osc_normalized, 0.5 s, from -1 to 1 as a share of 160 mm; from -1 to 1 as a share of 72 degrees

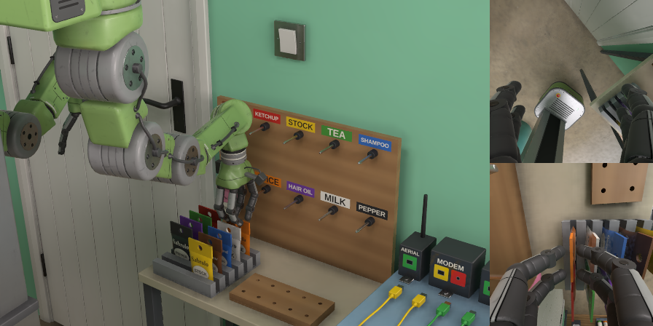R 592 -99 129, 5 0 -100, -99 10 -5, 13, tips 18 -15 147, 18 14 146, -18 14 146, -18 -15 147. L 516 275 266, 0 0 -100, 63 -78 0, 126, tips 18 74 147, 18 -74 147, -18 -74 147, -18 74 147. Base. Camera -792 -1027 1011, 76 50 -41, 54 -84 -3

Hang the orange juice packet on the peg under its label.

[-0.006, -0.001, -0.036, 0.000, 0.000, 0.000, 0.80, 0.000, 0.013, 0.003, 0.000, -0.007, 0.003, 0.000, -0.007, 0.003, 0.000, 0.009, 0.003, -0.002, 0.001, 0.001, 0.000, 0.000, 0.000, -1.00, 0.000, 0.000, 0.000, 0.000, 0.000, 0.000, 0.000, 0.000, 0.000, 0.000, 0.000, 0.000, 0.000, 0.000, 0.000]
